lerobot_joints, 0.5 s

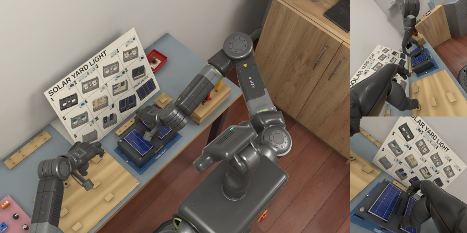R joints 104 35 -115 128 48 -75 105, 416 -97 930, 0 0 -100, 100 -2 0, 66, tips 15 6 124, 24 87 126, 6 88 125, -10 41 64, -21 39 58. L joints 85 59 -84 108 113 -53 -38, 433 150 986, 3 -14 -99, -20 97 -14, 64, tips 15 -8 124, 24 -86 125, 6 -86 125, -10 -40 66, -22 -39 60. Torso joints 300. Base. Camera -116 462 2347, 30 -41 -86, -73 -68 6
{"right_j1.pos": 104.2, "right_j2.pos": 34.6, "right_j3.pos": -115.0, "right_j4.pos": 127.5, "right_j5.pos": 48.3, "right_j6.pos": -75.2, "right_j7.pos": 104.5, "right_grip.pos": 69, "right_thumb_x.pos": 14.9, "right_thumb_y.pos": 6.2, "right_thumb_z.pos": 124.4, "right_index_x.pos": 24.3, "right_index_y.pos": 87.5, "right_index_z.pos": 125.5, "right_middle_x.pos": 6.5, "right_middle_y.pos": 87.5, "right_middle_z.pos": 125.2, "right_ring_x.pos": -9.9, "right_ring_y.pos": 40.8, "right_ring_z.pos": 64.3, "right_little_x.pos": -21.0, "right_little_y.pos": 38.9, "right_little_z.pos": 58.0, "left_j1.pos": 85.3, "left_j2.pos": 59.1, "left_j3.pos": -84.3, "left_j4.pos": 107.9, "left_j5.pos": 112.7, "left_j6.pos": -52.9, "left_j7.pos": -38.4, "left_grip.pos": 66, "left_thumb_x.pos": 14.6, "left_thumb_y.pos": -7.6, "left_thumb_z.pos": 124.5, "left_index_x.pos": 23.7, "left_index_y.pos": -86.1, "left_index_z.pos": 125.3, "left_middle_x.pos": 6.3, "left_middle_y.pos": -86.4, "left_middle_z.pos": 124.9, "left_ring_x.pos": -10.1, "left_ring_y.pos": -40.1, "left_ring_z.pos": 66.1, "left_little_x.pos": -21.7, "left_little_y.pos": -38.8, "left_little_z.pos": 59.7, "t1.pos": 300.5, "forward.pos": 0.0, "left.pos": 0.0, "turn_left.pos": 0.0}

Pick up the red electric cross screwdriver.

{"right_j1.pos": 119.2, "right_j2.pos": 39.3, "right_j3.pos": -105.4, "right_j4.pos": 127.7, "right_j5.pos": 70.0, "right_j6.pos": -78.0, "right_j7.pos": 91.8, "right_grip.pos": 69, "right_thumb_x.pos": 14.9, "right_thumb_y.pos": 6.3, "right_thumb_z.pos": 124.4, "right_index_x.pos": 24.2, "right_index_y.pos": 87.7, "right_index_z.pos": 125.5, "right_middle_x.pos": 6.5, "right_middle_y.pos": 87.8, "right_middle_z.pos": 125.2, "right_ring_x.pos": -9.9, "right_ring_y.pos": 40.8, "right_ring_z.pos": 66.3, "right_little_x.pos": -21.0, "right_little_y.pos": 38.9, "right_little_z.pos": 60.0, "left_j1.pos": 85.2, "left_j2.pos": 59.1, "left_j3.pos": -84.1, "left_j4.pos": 107.9, "left_j5.pos": 112.6, "left_j6.pos": -53.0, "left_j7.pos": -38.3, "left_grip.pos": 66, "left_thumb_x.pos": 14.7, "left_thumb_y.pos": -7.6, "left_thumb_z.pos": 124.5, "left_index_x.pos": 23.6, "left_index_y.pos": -86.4, "left_index_z.pos": 125.3, "left_middle_x.pos": 6.3, "left_middle_y.pos": -86.6, "left_middle_z.pos": 124.9, "left_ring_x.pos": -10.1, "left_ring_y.pos": -40.1, "left_ring_z.pos": 66.1, "left_little_x.pos": -21.4, "left_little_y.pos": -38.7, "left_little_z.pos": 59.8, "t1.pos": 300.1, "forward.pos": 0.1, "left.pos": 0.0, "turn_left.pos": 0.0}
